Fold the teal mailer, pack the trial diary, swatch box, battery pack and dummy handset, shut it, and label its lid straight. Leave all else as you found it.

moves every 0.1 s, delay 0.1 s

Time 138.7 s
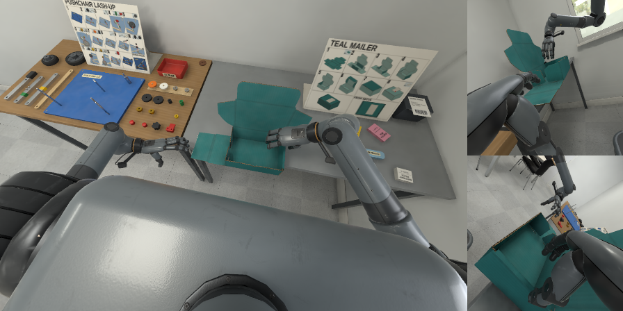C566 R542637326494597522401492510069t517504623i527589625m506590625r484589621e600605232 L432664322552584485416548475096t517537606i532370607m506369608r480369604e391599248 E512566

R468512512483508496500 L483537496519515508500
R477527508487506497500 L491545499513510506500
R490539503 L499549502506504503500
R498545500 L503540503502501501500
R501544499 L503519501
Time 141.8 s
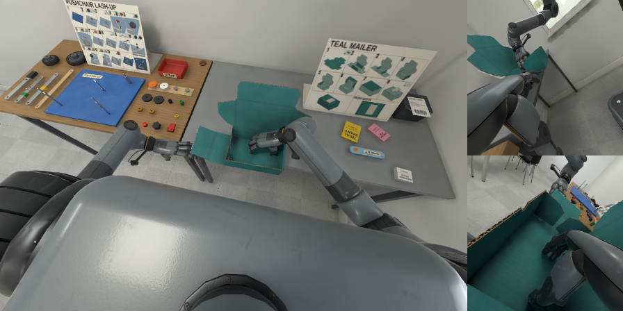C566 R530661331500600501402499521070t517503624i528591625m506588624r484590621e591610248 L439670328538592499408538504096t517537606i532370607m506369608r480369604e393602253 E512566

L513476514499502502500
L514476515499502503500m500500499
Rm500513503 L513478514
Ri500499501 L508487509500501501500
Rm500513502
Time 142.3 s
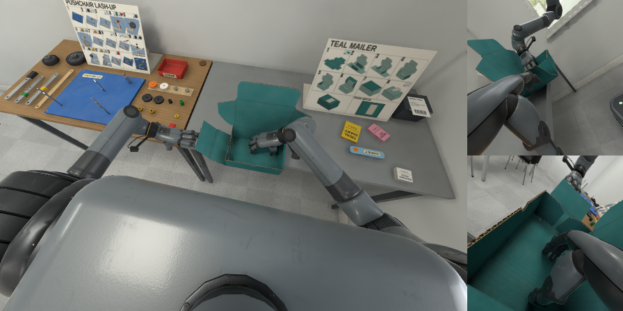C566 R530661331500600501402499521069t517504624i527590624m506589624r484590621e590610248 L445657334534594498406534507096t517537606i532370607m506370608r480369604e391599257 E512566

Rt498502499i500501500m500514501
Rt499500500m500508501 Lm500498500
Rt500505500i500498500m500501500 Lm500498500
Rt500511500i500493500m500498500 Lm500498499
Rt500509500i500495500m500499500
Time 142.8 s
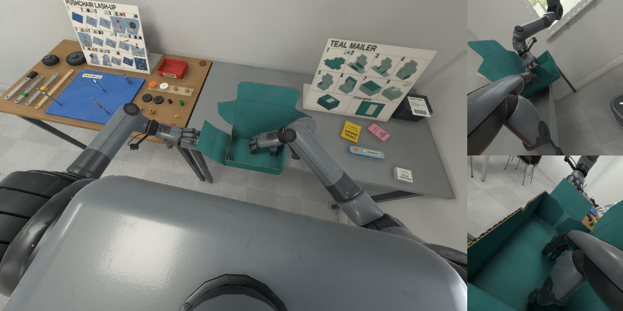C566 R530661331499600502402499521069t517503624i527590625m506588624r484590621e590610248 L446655334534594498406534507096t517537606i532370607m506369608r480369604e391599258 E512566

Rt500507500i500497500 L501502503
Rt500506500i500498500m500501500
Rt500505501m500502501
Rt500504501i500499501
R503514499
Rt500503500 L508496499500497500500t500494504i499507506m500506505r501507505
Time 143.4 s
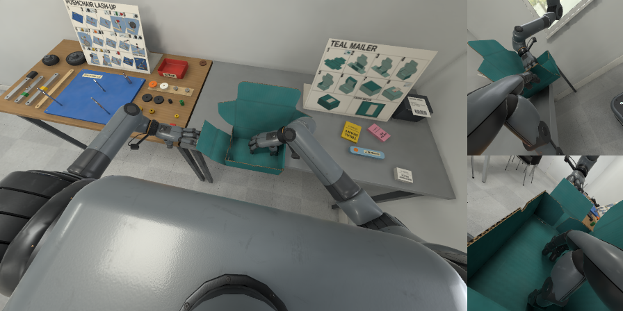C566 R530661331499600501402499521069t517502624i527589624m506587624r484590621e590610248 L446656335534594498406534507096t517537606i532370607m506369607r480369604e391599258 E512566

Ri500501500 L520488495500493500500t500492508i499513510m500511509r501512510
L529482492500491501500t500488509i498514510m500512509r501512510
L532480491500490501500t500487508i498513509m500512509r501512509
L530481494500493500500t500489505i499512507m500511507r501513508
Rt500502500 L526483498499498500500i499511506m500511506r501512505
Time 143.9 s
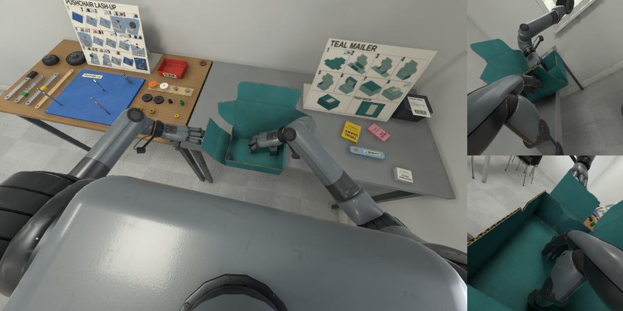C566 R530661331499600501402499521069t517502623i527589625m506588624r484590621e590610248 L456649331533594502406533496096t517525616i530385618m506383618r481383616e391599250 E512566

L523484501499503500500i499506503m500504503r501507503
L521485502500505501500t500499501i500503502m500503502r500504501
L521487502500505500500t500496502m500502500
L521490502500504499500m500502500r500501500
L521493502500505499500i500501500
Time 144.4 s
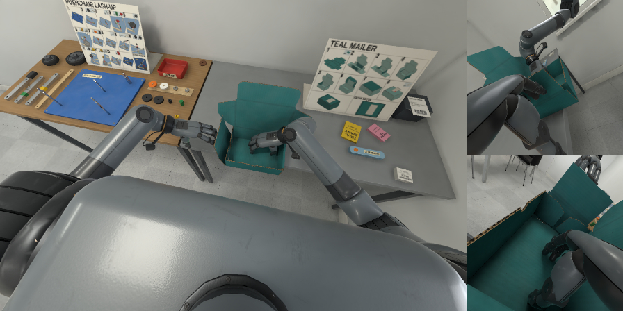C566 R530661331499600501402499521070t517502623i527589625m506588624r484590621e590610248 L469640330532595501405532499096t517517620i529397624m506394624r482395621e391599254 E512566

Rm500502501 L520495502500505499500t499491503i500502501m500503501
L521496502499505498500t499498501i500496499m500500501
L521496502499505498500m500499500
L516496502i501493498
L508499502500501499500
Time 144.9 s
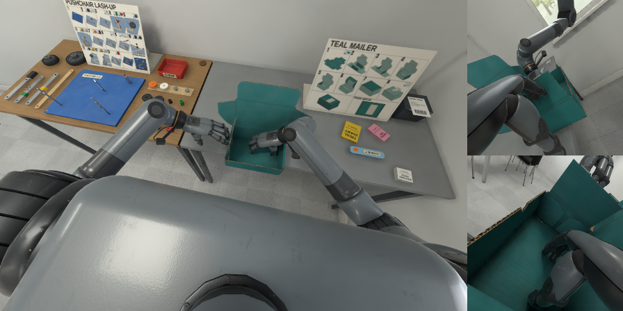C566 R530661331499600501402499521070t517502623i527589625m506588624r484590621e590610248 L480636329535594497406535507096t517510623i529399625m506395625r482395621e394601262 E512566

Li501495498
Li500496498
hold
Li501494498
L503502502499501500500t500496501i500501500m500504500r500504500
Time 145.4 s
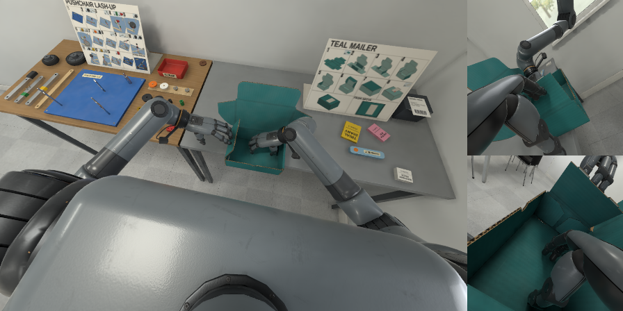C566 R530661331499600501402499521070t517502623i527589625m506588624r484590621e590610248 L481635329536593497407536508096t517511622i529398625m506395625r482395621e394602263 E512566

L509504502499502498500t500491501i499508500m500510500r501510500
L515506502499503496500t500491501i499513500m500512500r501512500
L516507502499504496500t500489500i499511500m500512500r501512500
L515507502500504496500t500498500i500499500m500501500r500505500
L515506502500504496500t500486501i500506501m500504500r500505500
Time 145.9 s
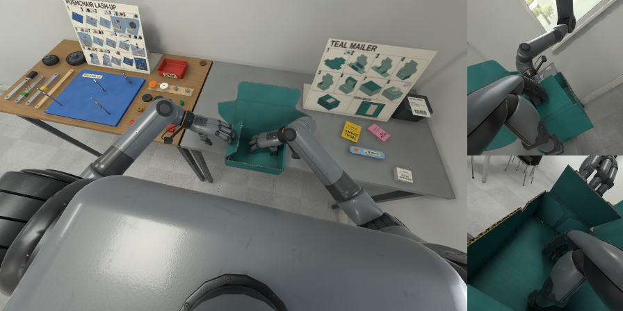C566 R530661331499600501402499521070t517502623i527589625m506588624r484590621e590610248 L486637329540591494409540512075t517500624i528410625m506408625r483408621e397604265 E512566

L515506502499503497500t501472499i499513500m500508500
L514506502499503498500t502461494i498520498m500513499r500502500
L512507501500502501500t502469492i499518497m500512498
L511507501501501505500t499519501i501491500m500499501r500502500
L510508501501500507500t499531504i502483501m500492501r500501500
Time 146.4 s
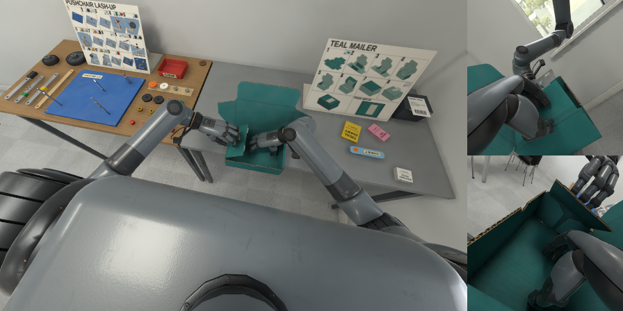C566 R530661331499600501402499521070t517502623i527589625m506588624r484590621e590610248 L494639329544589492412545517021t518462620i526430624m506420623r484413621e401607269 E512566

L510508500501500508500t499528503i502481501m500491501r500499500
L508507500501500507500i501490500r500499500
L504504501501500504500i500498500
Li500502500
Lm500498501
